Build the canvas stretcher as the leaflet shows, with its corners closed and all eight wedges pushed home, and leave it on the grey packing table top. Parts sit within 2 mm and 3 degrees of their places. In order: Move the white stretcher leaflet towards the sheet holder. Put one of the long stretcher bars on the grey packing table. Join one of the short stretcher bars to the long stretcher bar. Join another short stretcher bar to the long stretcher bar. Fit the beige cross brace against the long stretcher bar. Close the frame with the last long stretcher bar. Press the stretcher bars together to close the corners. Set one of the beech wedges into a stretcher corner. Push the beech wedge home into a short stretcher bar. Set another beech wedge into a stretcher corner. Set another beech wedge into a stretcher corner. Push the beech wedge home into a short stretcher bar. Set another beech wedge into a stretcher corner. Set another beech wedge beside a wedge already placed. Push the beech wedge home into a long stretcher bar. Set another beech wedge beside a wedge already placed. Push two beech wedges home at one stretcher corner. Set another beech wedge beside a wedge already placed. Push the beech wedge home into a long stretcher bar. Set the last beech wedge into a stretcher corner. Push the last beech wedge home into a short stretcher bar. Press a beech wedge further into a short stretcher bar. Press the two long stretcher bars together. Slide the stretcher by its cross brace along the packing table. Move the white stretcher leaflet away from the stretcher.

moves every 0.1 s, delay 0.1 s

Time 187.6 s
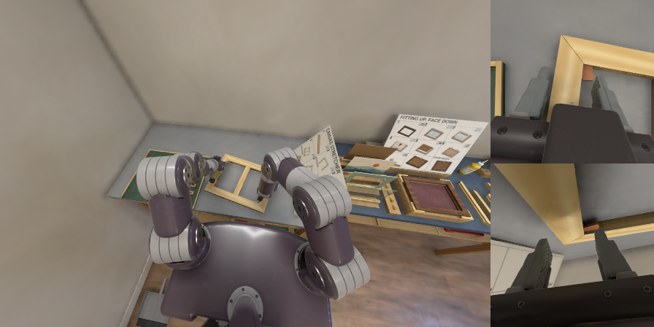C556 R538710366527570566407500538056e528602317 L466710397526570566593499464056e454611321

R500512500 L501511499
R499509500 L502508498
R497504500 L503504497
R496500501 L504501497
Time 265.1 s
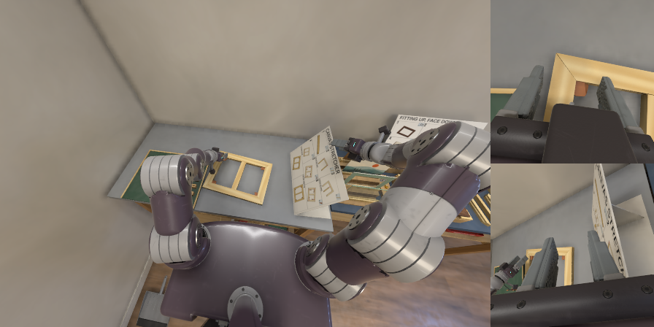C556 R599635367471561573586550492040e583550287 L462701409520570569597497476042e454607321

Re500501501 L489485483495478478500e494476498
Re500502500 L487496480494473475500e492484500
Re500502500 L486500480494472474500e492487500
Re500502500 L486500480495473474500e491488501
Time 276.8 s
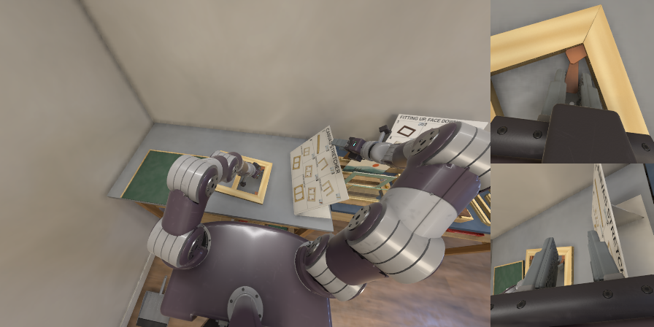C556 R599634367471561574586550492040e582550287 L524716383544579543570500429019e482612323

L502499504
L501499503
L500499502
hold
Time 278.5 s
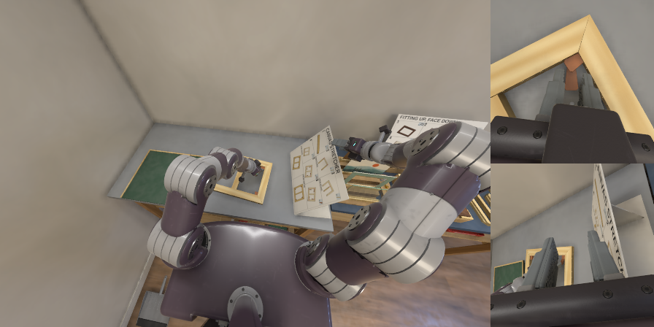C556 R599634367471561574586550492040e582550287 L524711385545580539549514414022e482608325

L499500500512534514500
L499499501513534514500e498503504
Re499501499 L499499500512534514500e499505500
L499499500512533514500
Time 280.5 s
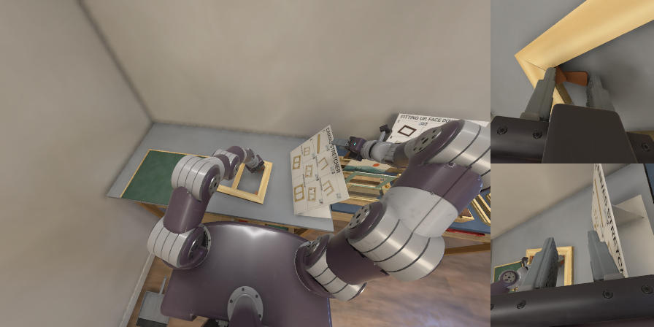C556 R599633367471561574586550492040e583549287 L525714385537590523423543453043e483615326

L506500501
L507500501
L507500501
L507500502
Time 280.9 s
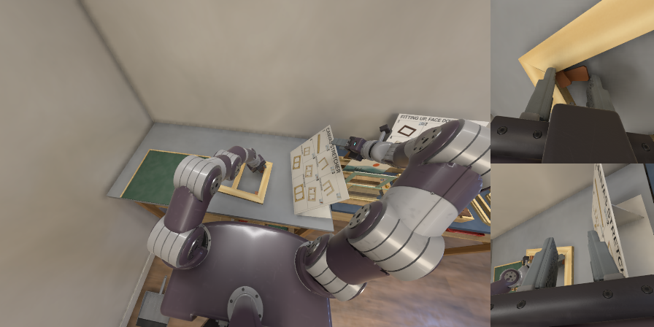C556 R599633367471561573586550492040e583549287 L528714386537590522423543453043e485615326

L506500503
L505500504
L504500503
L503500503
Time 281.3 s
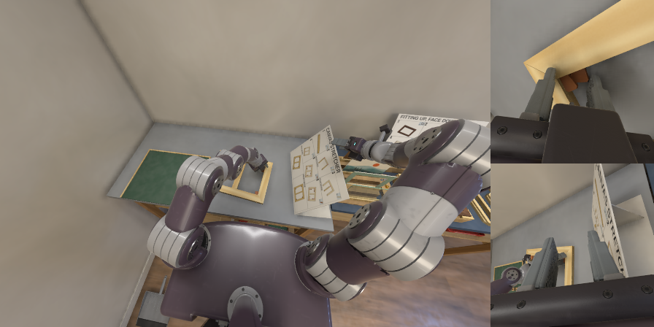C556 R599633368471561574586550492040e583549287 L530714387537590522423543453043e486616327

hold
hold
L497499498
L494498496
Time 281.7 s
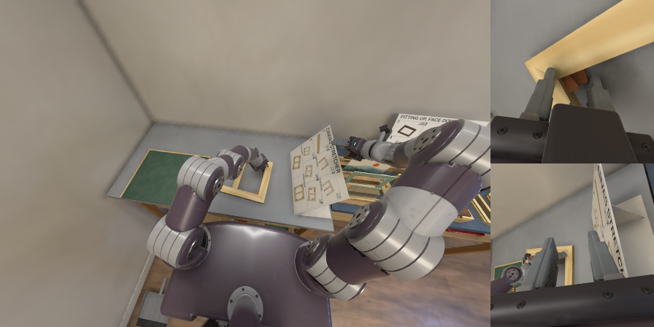C556 R599633367471561574586550492040e583549287 L531714387537590522423543453043e486616327

L491495494
L491492494
L494494496
hold
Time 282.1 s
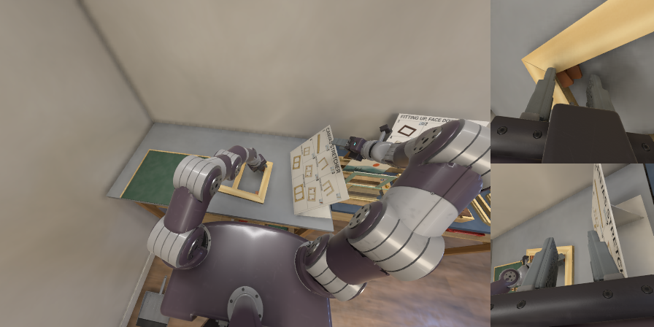C556 R599633367471561573586550492040e582549287 L528712385537590523423544453042e484613325

L499499499
hold
L499497499
L499487499
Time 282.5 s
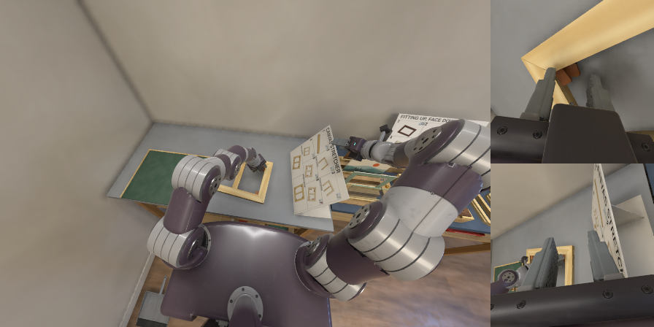C556 R599633367471561573586550492040e582549287 L527712385537590523423544453042e484613325

L499475499
L498461499
L497453499499498499500
L490460498495487496500
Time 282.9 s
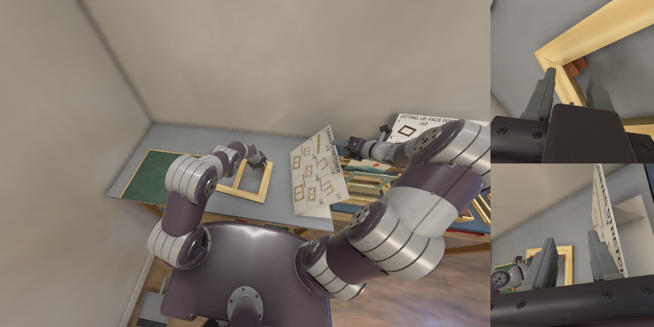C556 R599633367471561573586550492040e582549287 L527699385537590524424544453042e483600323

L482473498491475492500
L477486498489468489500
L476495498488466488500
L476499497487465487500
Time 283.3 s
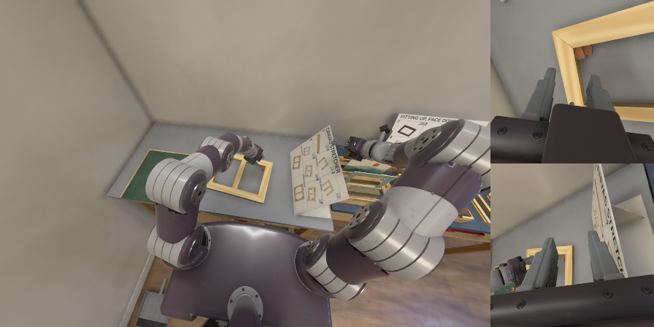C556 R599633367471561573586550492040e582549287 L520690385539588527454544423042e477592320

L476500497486466487500
L476500497486466487500
L476499497487466486500
L476499498487467486500
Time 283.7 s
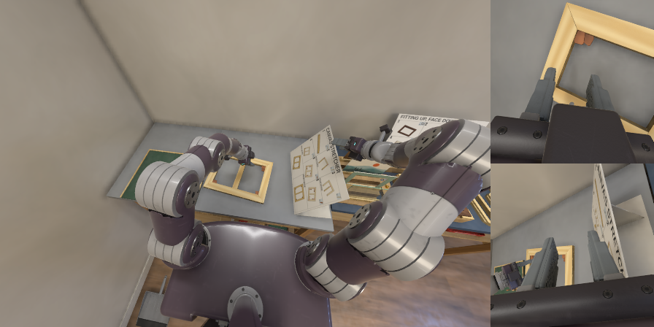C556 R599633367471561573586550492040e583549287 L510690384542585530508530405042e471591319

L476499498486467486500
L476499497486467485500
L477499497486468485500e487496500
Re499500501 L477500497486468485500e487495503
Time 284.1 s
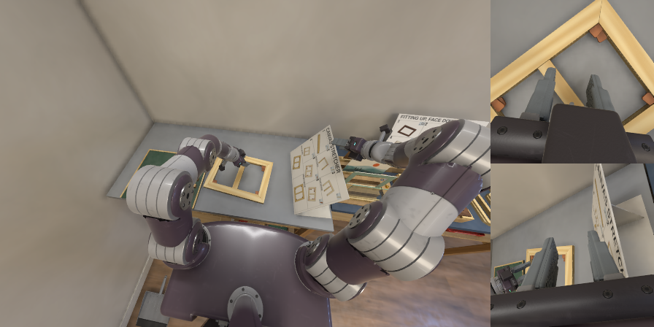C556 R599633367471561573586550492040e583549287 L500689383545582535557503418042e465590318

L476499498486468484500
L476499497486469484500
L477498498486469484500
L477499498485469483500
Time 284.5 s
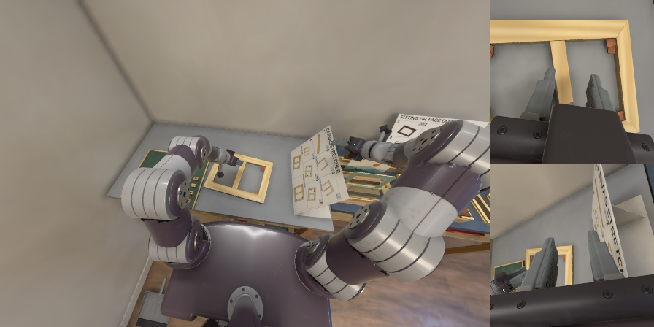C556 R599633367471561573586550492040e583549287 L489689383547579539585471456042e459588318

L477499498485469482500
L477499498485470482500
L477499498485470482500
L477499498485470482500
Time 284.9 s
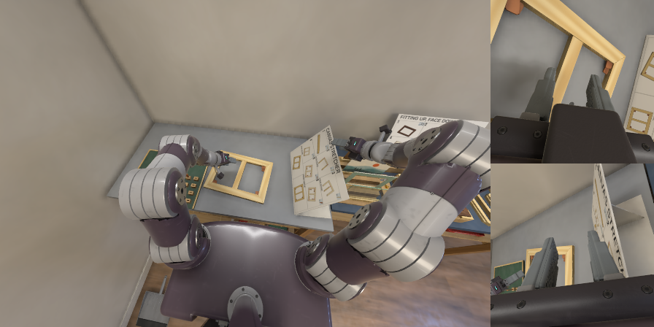C556 R599634367471561573586550492040e583550287 L479689383549575544582443507042e453587320

L477499498484471481500
L476499498484471480500
L476499498485471480500
L477498497485472480500
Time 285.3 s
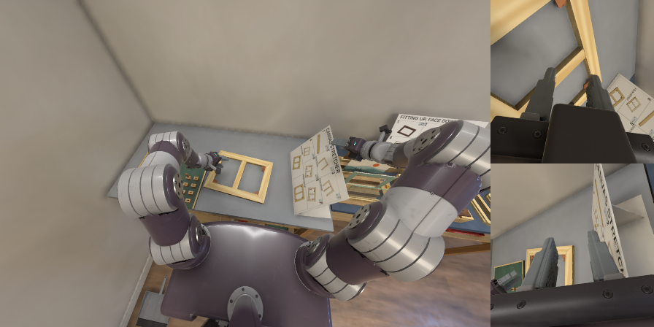C556 R599634367471561574586550492040e583550287 L469689382550572548548430553042e445587321

L477498497484472479500
L477499498484472479500
L477499498484472479500
L476498499484473478500
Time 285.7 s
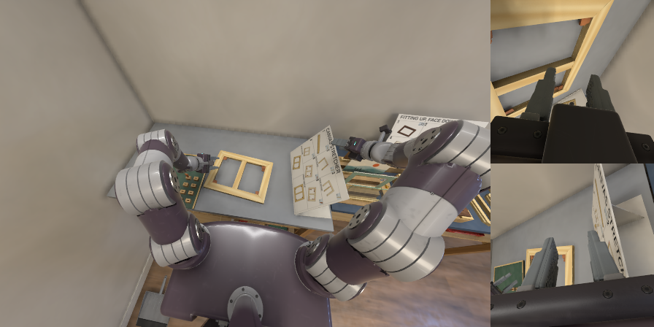C556 R599633367471561574586550492040e583550287 L459689381551568553498439579042e437587323

L476498499484473478500
L477499498484473477500
L477499498484474477500
L479499498486478480500
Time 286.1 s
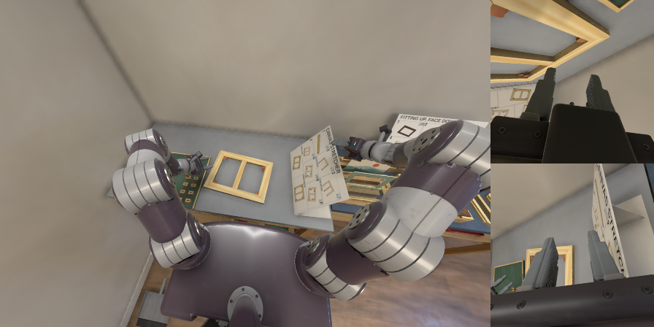C556 R599633367471561573586550492040e583550287 L448689381552563558448469580042e429588323

L483498498488481483500
L487499498491486487500
L491499499494490491500
L496499499497494495500
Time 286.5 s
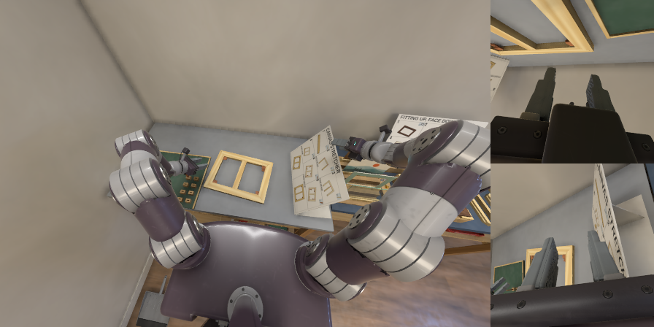C556 R599633367471561573586550492040e583550287 L441688380552561560425497567042e424589323

hold
L500499499
hold
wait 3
L501499499
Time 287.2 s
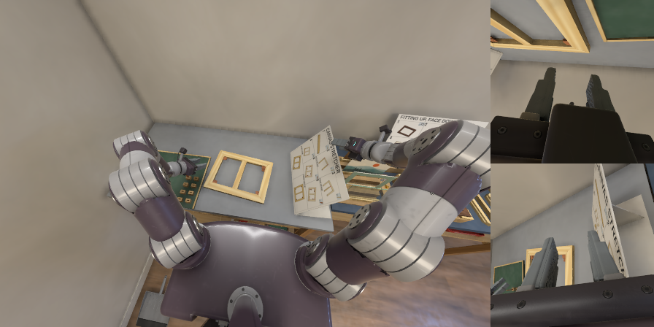C556 R599633367471561573586550492040e583550287 L441688381551560561423500564042e424589323

hold
hold
hold
B500496500
B500485500
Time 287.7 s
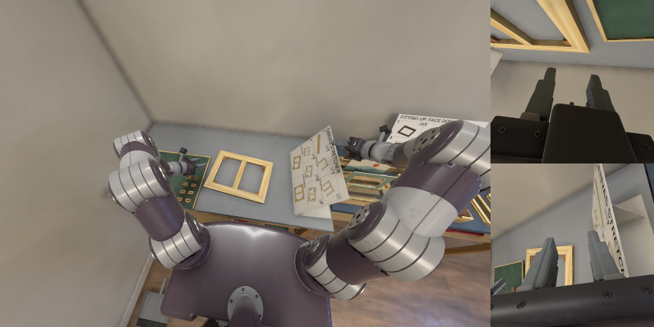C556 R599633367471561573586550492040e584550287 L441689380551560561423501564042e425589323

B500470501
B500456501
B500447501
B500444501
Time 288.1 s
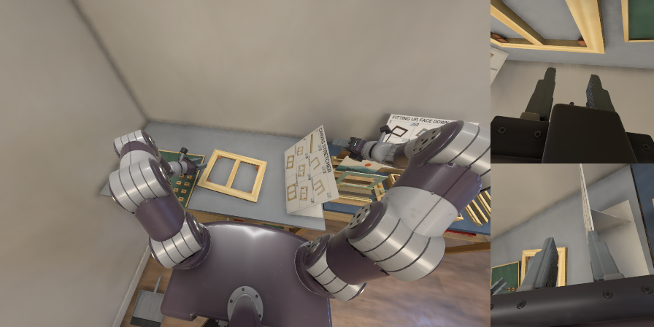C556 R600634367471561573586550492040e585550287 L442688380551560561423500564042e426589323

B500448501
B500457500
B500470500
B500485500
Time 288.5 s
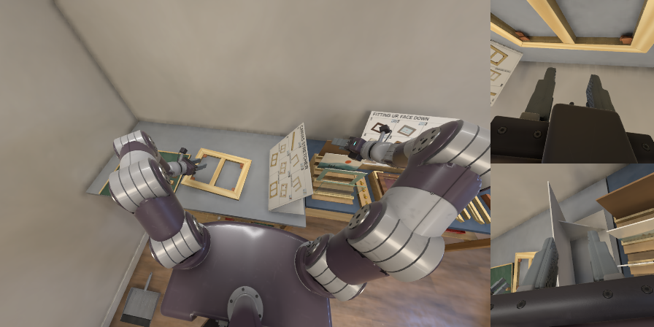C556 R598634368471561574586551492040e580549287 L440688381551560561423500564042e421590323

hold
hold
hold
hold
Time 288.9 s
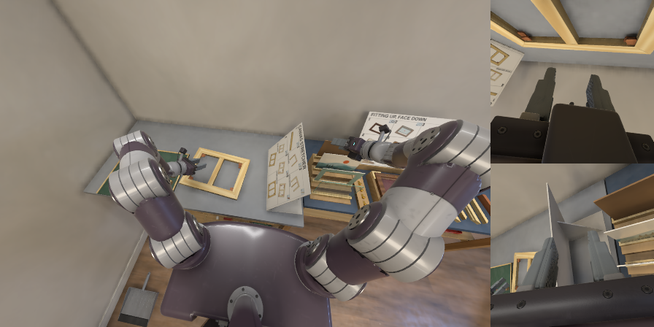C556 R599633367471562573586550492040e584549287 L441689380551560561423501564042e425589323

hold
hold
hold
hold
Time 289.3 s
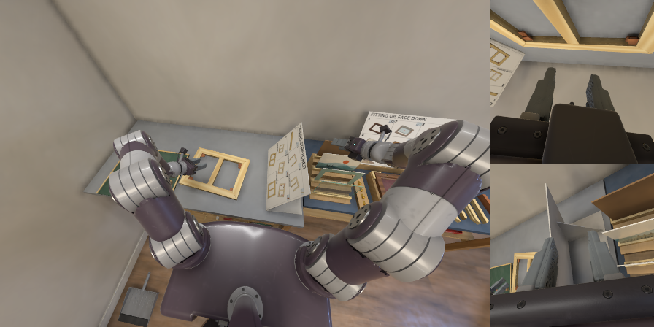C556 R599634367471561573586550492040e583550287 L441688381551560561423500564042e424589323

L509500502499505504540
L520500506498510509540
L532500510498516513533
L540501512497521516500
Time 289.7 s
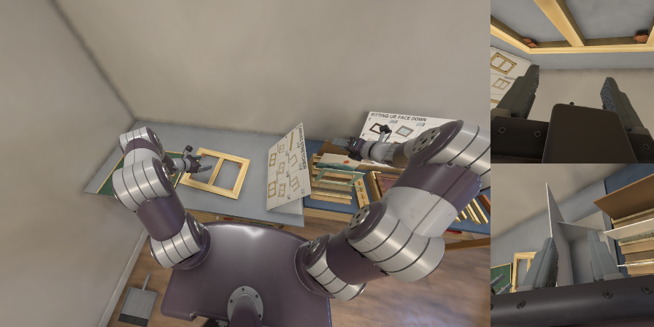C556 R599633368471561574586550492040e583550287 L449689383552568552433494574086e431587326

L544501514497524518500
L546501515497526519500
L547501515498528520500
L546501516499529519500
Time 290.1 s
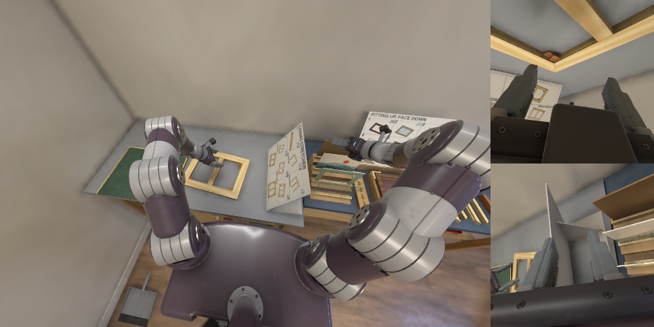C556 R599633367471561574586550492040e583549287 L469690390546584530470483594086e448583335

L546500516499529518500
L545502516499528518500
L539512515499525516500
L532524512499521513500
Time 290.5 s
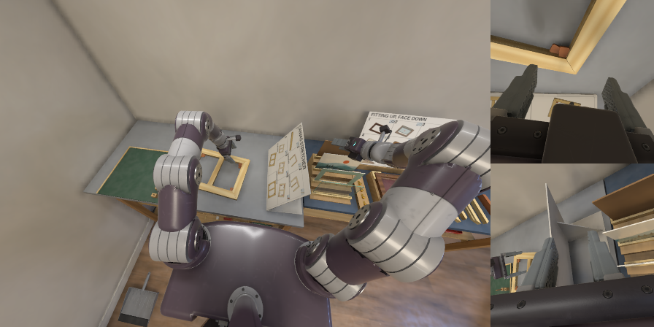C556 R599634367471561574586550492040e582549287 L489693397530595511516483597086e465588342

L518532506500512508500
L504534501501504502500
L498529499
L497521498
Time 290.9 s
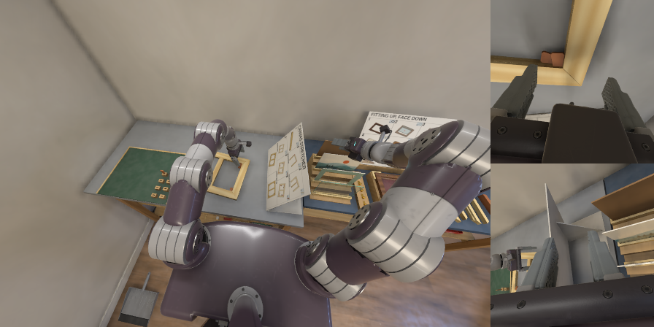C556 R599634367471561574586550492040e582549286 L494707399525597508528485595086e471602345

L498511498
L498503499
hold
hold
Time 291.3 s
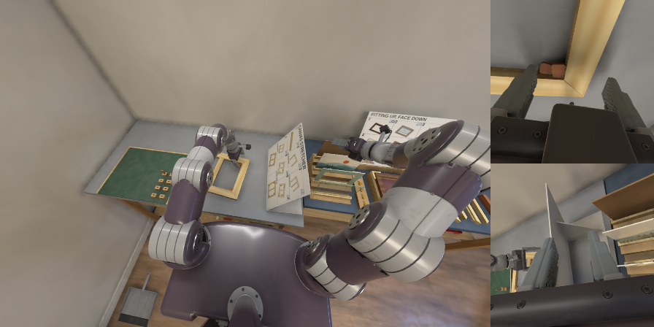C556 R599634367471561573586550492040e582549287 L494710399525596508527485595086e470605345

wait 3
L499499499
hold
hold
L499502498
L499504498
L499506498500500501500
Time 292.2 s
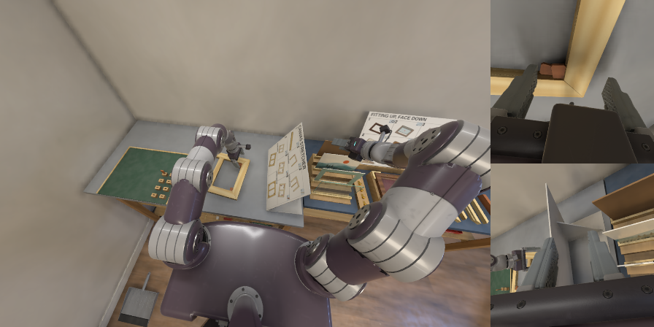C556 R599634367471561573586550492040e583549287 L493710398525596508527485595086e470606345

L499508497
L499508497
L499507497499501500500
L499505498
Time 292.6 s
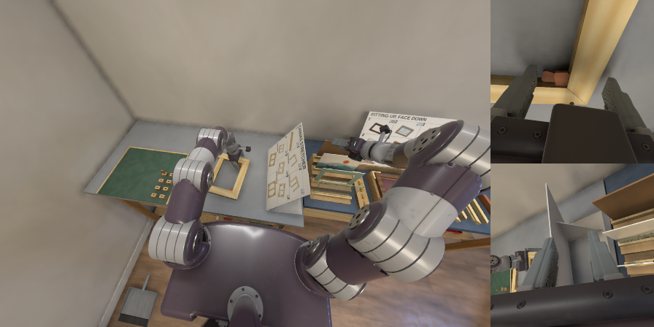C556 R599634367471561573586550492040e582549287 L493714398524597508527485595086e471609345

L498504498
hold
hold
L500499499501500500489
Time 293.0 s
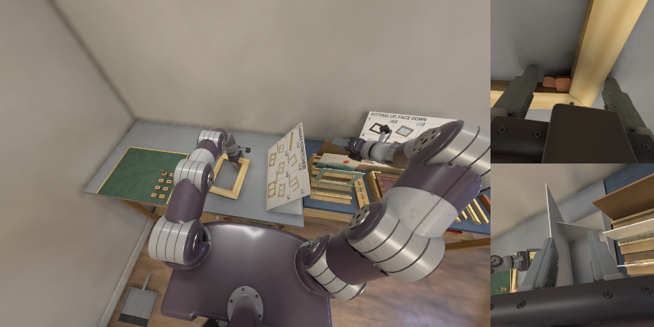C556 R599634367471561574586550492040e583549287 L493716398524597507528486595086e470610345

hold
hold
L499500499
hold
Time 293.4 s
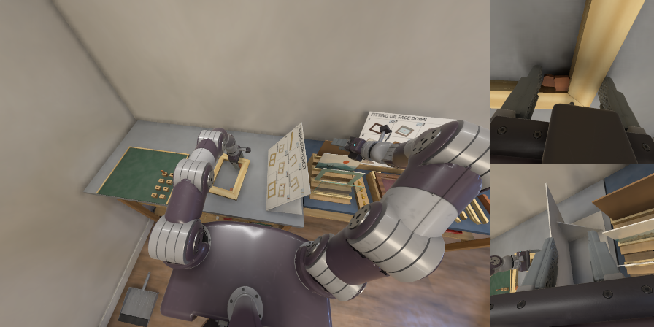C556 R599634367471561573586550492040e583549287 L493716398524597508528485595076e471610345

hold
L499499499500500500481
L500499500
L500500500
L500500502
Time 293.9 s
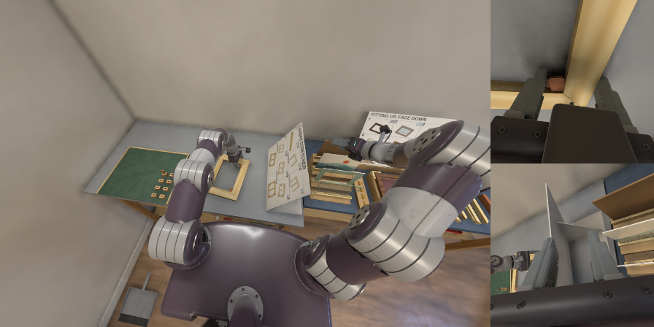C556 R599633367471561574586550492040e583549287 L493715398524597507529486595063e471610345

L501500503500499500500
hold
hold
L500500500
